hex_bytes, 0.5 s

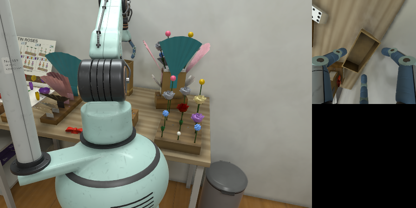R -164 389 1269, 0 100 1, 28 -1 96, 94, tips 0 -54 147, 48 28 147, -48 28 147. Base. Camera 570, 3 47 88, 100 -7 0

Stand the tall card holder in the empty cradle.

7EA7ED9DE8198028227DA80085280279F7C58018657C7801800800800
